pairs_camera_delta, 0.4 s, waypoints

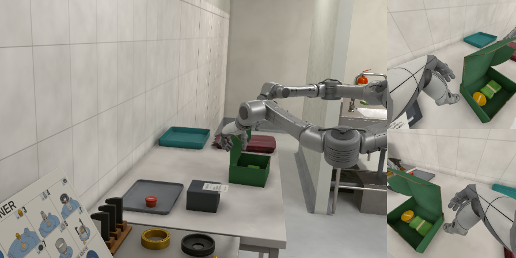R 273 -5 1950, -2 95 -30, -100 -1 5, 44, tips 14 20 134, 25 80 136, 7 81 135, -11 81 131. L 176 68 1638, 26 75 61, 86 11 -51, 44, tips 14 -21 135, 25 -81 136, 7 -81 135, -11 -81 131. Base. Camera 626, 4 -97 -23

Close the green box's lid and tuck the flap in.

R: position x=-3 y=+0 z=-1 rotation rx=-0.2 ry=-0.9 rz=-0.4 grip=-1 index index_x=+0 index_y=+0 index_z=+0 ring ring_x=+0 ring_y=+0 ring_z=+0 | L: position x=-2 y=-2 z=+4 rotation rx=-0.1 ry=+0.9 rz=+0.2 grip=+1 thumb thumb_x=+0 thumb_y=+0 thumb_z=+0 index index_x=+0 index_y=-1 index_z=+0 middle middle_x=+0 middle_y=+0 middle_z=+0 ring ring_x=+0 ring_y=+0 ring_z=+0 | base forward=+0 left=+0 turn_left=+0.0
